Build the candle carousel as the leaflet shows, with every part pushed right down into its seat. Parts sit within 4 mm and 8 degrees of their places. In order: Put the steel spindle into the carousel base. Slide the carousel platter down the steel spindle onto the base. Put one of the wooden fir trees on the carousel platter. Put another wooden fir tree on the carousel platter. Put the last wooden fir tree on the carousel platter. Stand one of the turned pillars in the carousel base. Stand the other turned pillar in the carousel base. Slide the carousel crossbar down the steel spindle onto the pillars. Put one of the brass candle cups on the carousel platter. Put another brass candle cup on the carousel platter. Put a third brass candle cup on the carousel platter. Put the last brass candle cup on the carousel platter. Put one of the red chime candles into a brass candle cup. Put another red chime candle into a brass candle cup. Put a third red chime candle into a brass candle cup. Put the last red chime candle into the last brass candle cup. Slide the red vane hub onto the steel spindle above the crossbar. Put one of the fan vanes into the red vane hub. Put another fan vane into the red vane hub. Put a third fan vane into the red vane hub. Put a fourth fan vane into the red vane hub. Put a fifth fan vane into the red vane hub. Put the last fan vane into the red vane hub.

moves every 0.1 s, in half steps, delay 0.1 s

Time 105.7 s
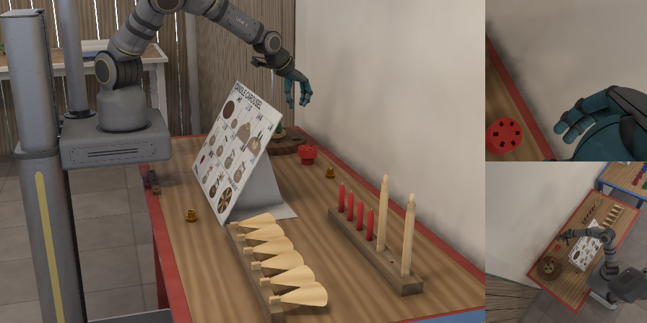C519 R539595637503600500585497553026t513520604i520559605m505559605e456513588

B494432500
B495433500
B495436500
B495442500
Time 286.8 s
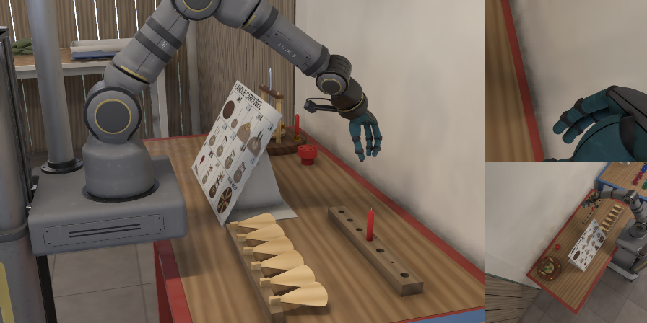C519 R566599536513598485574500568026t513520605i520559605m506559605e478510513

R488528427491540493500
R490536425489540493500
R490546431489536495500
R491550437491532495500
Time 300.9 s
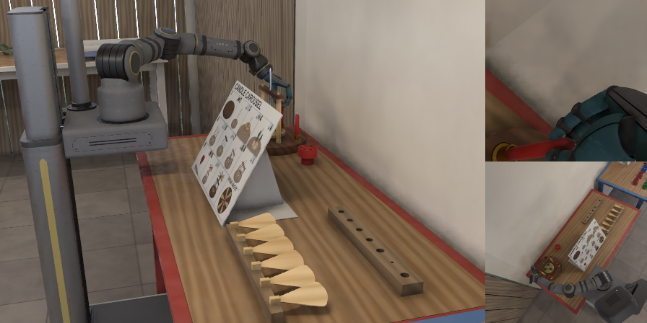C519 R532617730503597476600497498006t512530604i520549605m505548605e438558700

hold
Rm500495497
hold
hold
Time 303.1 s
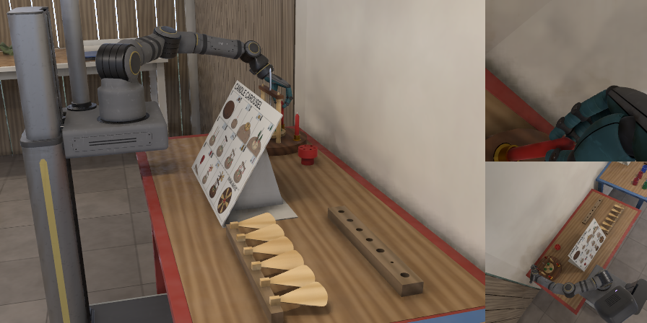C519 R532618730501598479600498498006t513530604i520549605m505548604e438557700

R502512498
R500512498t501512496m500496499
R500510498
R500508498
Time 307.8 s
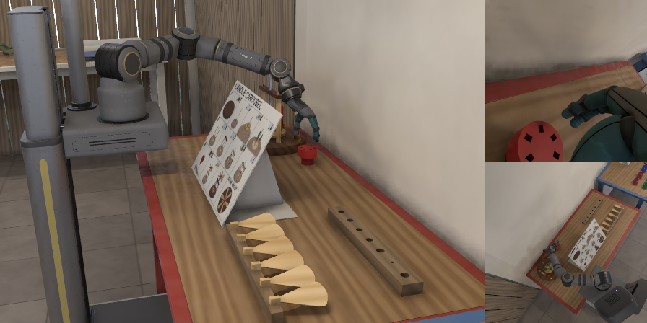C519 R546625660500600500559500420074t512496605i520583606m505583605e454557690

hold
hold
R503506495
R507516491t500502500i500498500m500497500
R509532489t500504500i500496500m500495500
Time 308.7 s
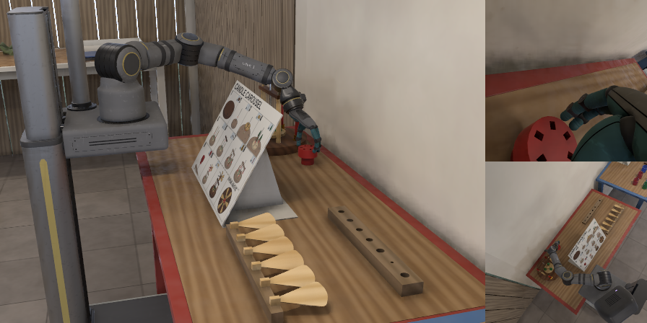C519 R548633658500600500559500420065t513500605i520578606m505578605e457562688

Rt500504500i500499500m500497500
Rt500499500m500501500
Rt500501500m500498500
Rt500504500i500497500m500495500
Rt500503500m500495500
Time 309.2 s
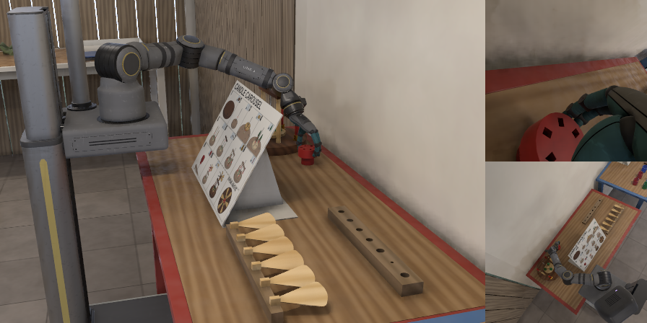C519 R548635657500600500559500420062t513502605i520577606m505577605e457563688

Rt500504500i500497500m500495500
Rt500498500i500497500m500500499
Ri500497500
Ri500497500
Ri500496500m500500501
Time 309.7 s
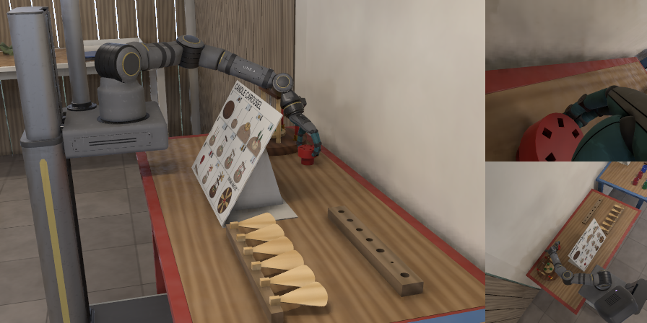C519 R548635657500600500559500420058t513502605i520573606m505573605e457563688

Rt500504500i500499500m500498501
Rt501512500i499496500m500494500
R500498500t501521499i499493500m500490499
R500488500t501521498i499491499m500491498
R498472500500498500500t501521498i499488499m500489498
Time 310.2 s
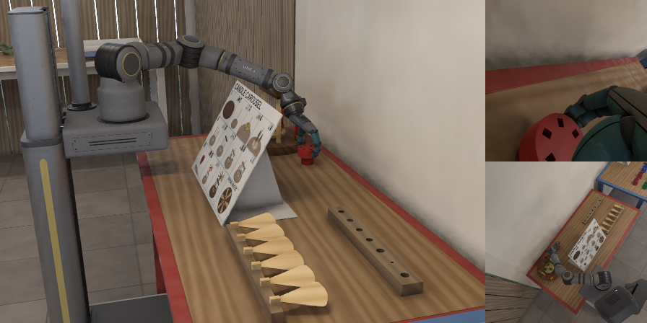C519 R548635658500600500559500420054t513506605i520572606m505572605e457563688

R495446507500492500500e482472515
R492422517500484500500e472454520
R490402528500476500500e464430519
R486390532500470500500e462416515
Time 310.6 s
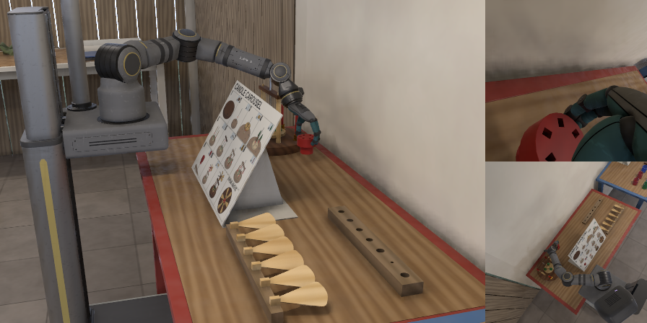C519 R547625660500600500565500424053t513506605i520572605m505571605e454558690

R483386537500464500500
R481386539500462500500
R479390541500460500500
R480394543500460502500
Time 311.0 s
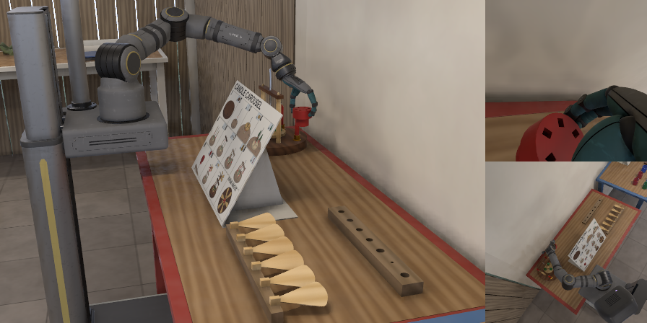C519 R544604667501600500580500440053t513506605i520572605m505571605e447542692

R478396545500460502500
R475400550500460500500e453434482
R471404554500458500500
R466408559500458500500
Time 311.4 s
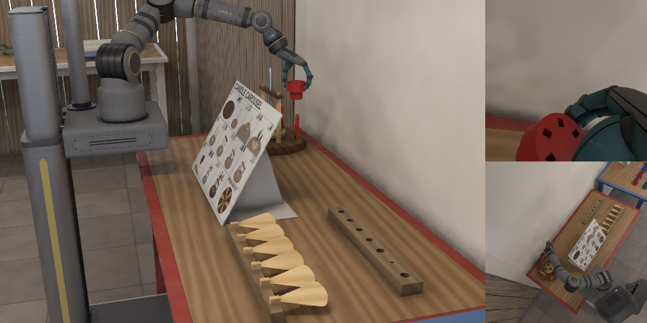C519 R539583677501600500594499466053t513506605i520572605m505571605e435525688

R463412568500458502500
R460418574500460502500
R455432583500462502500
R450448590500464500500t500520498
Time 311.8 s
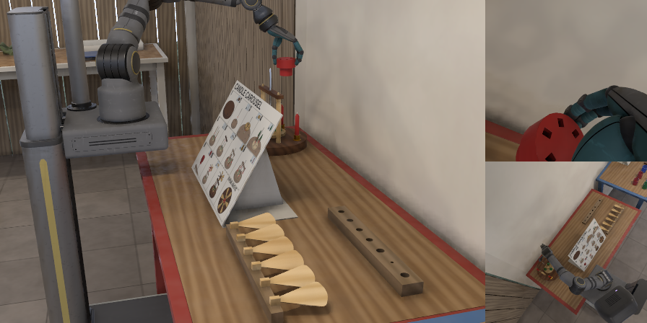C519 R531568690500600500600500491053t513506605i520572605m505571605e427516684

R450474590500470500500e460488500
R455494583500476500500e467498507
R470510561500482502500e479504509
R483514537e490502503
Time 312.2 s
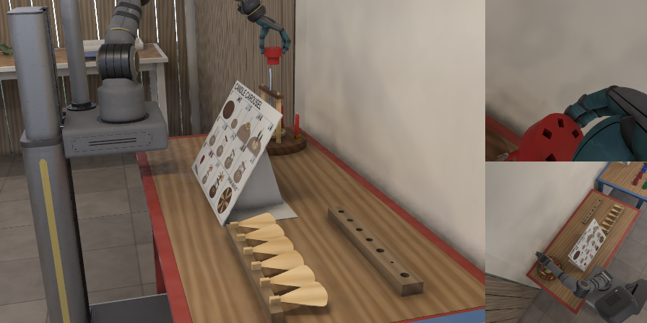C519 R522566706500600499600500508053t512505605i520571605m505571605e420514684

R492512515e496500501
R497506505502498500500e498500500
hold
hold
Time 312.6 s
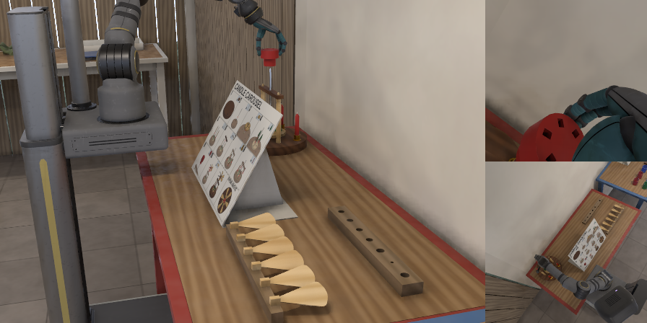C519 R521567708500600500599500510053t512505605i520571605m505571605e420514684

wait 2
R504502497
R504504497500502500500
R506506497
R504506497498502500500
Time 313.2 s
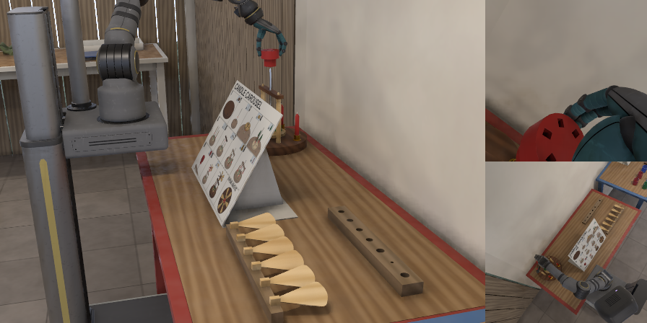C519 R522568708500600500600500510053t512505605i520571605m505571605e420515685

R503508495
R501508496
R502506498
R502506498
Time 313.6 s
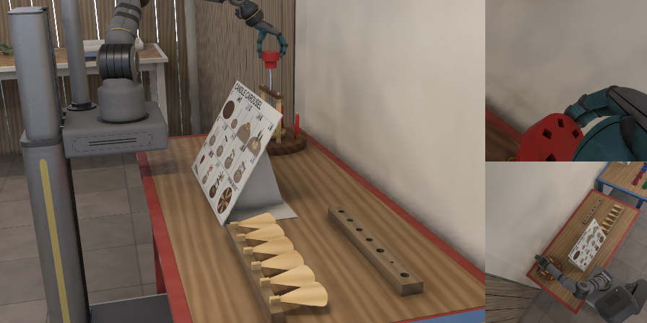C519 R522569708500600499600500509053t512505605i520571605m505571605e420515685

R502506498
R500508498
R500508498
R500506498
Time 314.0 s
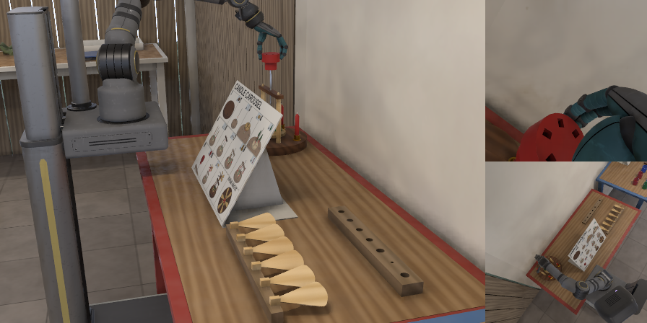C519 R522571708500600499600500509053t512505605i520571605m505571605e420516685

hold
R502500498
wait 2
R502504498
R502512498
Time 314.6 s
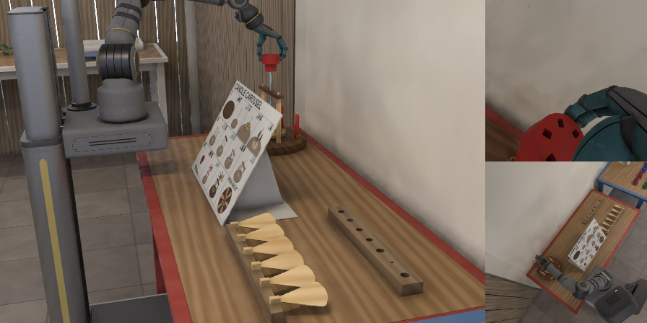C519 R522571708500600499600500509053t512505605i520571605m505571605e420516685

R500528498
R500538498502502500500
R500540498
R500532498
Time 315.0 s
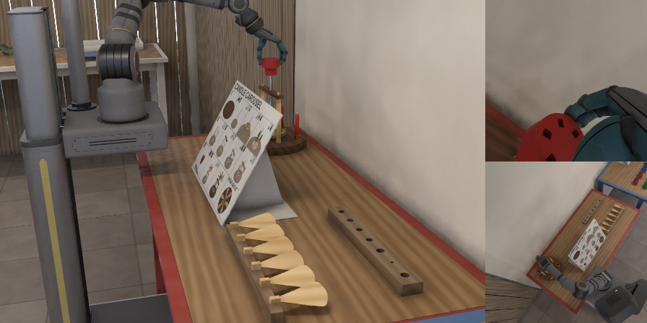C519 R522577708500600499600500509053t512505605i520571605m505571605e421517686

R500522498
R500514498
hold
hold
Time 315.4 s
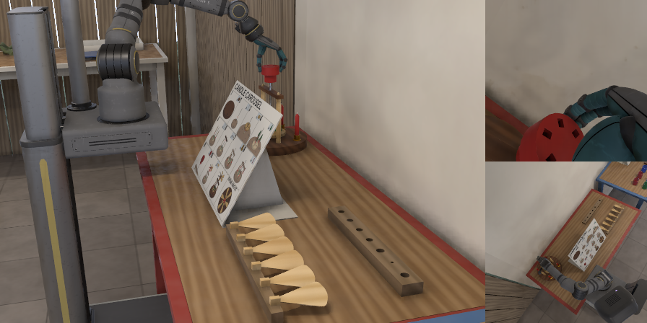C519 R522581708500600500600500508053t512505605i520571605m505571605e421517687

hold
Rt500510500i500494500m500494500
Rt501500500i500500501m500499500
Rt500499500i500501500m500501500
Rt500499500i500502500m500502500
Rt500499500i500502500m500502500
Rt500498500i500503500m500503500
Rt500498500
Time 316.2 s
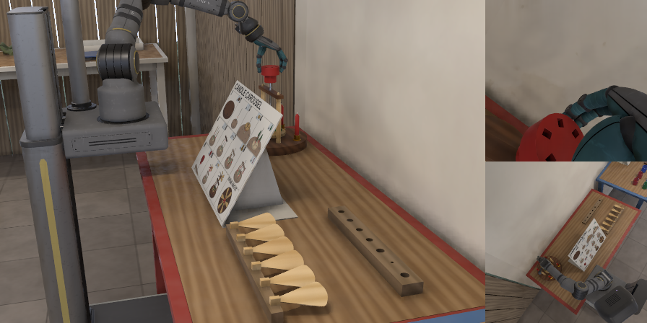C519 R522581708500600500600500508060t512502605i520575606m505575605e421517687

Rt500499500i500502500m500503500
Ri500502500
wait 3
R502486498t500495500i500505500m500506500
R502472498
R502458498
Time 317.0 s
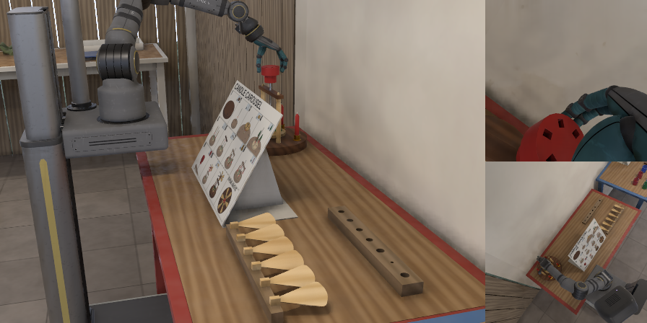C519 R522580708500600500600500508068t512499605i520580606m505580606e421517686

R499454496t500503500i500499500m500497500
R499460482500502500500t500509500i500492500m500490500
R497470462500504500500t500511500i500490500m500488500
R494478430502508500500t500510500i500491500m500488500
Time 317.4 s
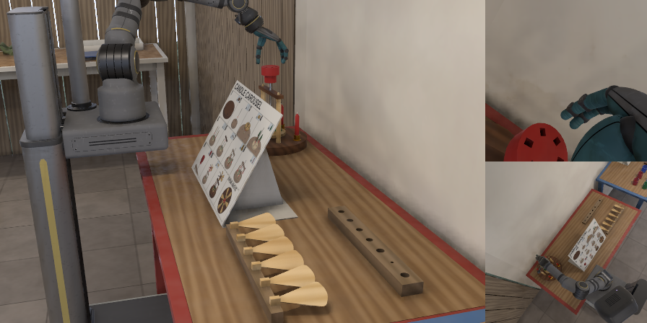C519 R522572706500600500600500508062t512502605i520577606m505576606e420514684

R489480405502512502500t500510500i500491500m500488500e481470468
R488482383504518501500t500510500i500490500m500488500e479470465
R487482375504520501500t500510500i500490500m500488500
R486482371504524499500t500510500i500488500m500494500
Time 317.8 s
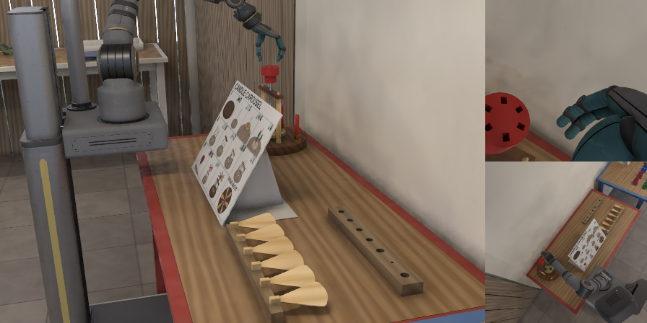C519 R520569689500600502600500499037t512514605i520565606m505562606e416509677

R486482371504524499500t500503500i500493500m500495500
R484484371504526499500t500504500i500494500
R486486371506526499500t500502499i499496499m500497499
R487486379504526499500t501510498i499494498m500495498
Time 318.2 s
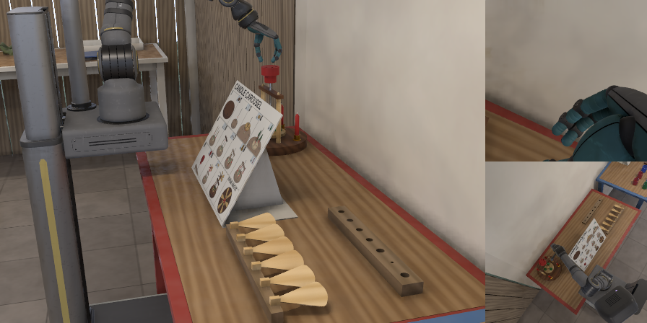C519 R517566665501600505599499484023t512520605i520556606m505555606e413504670

R489488390504524499500t500502500i500500499m500501500
R490490417502518500500m500502500
R494494444502512500500t500498501
R498496472
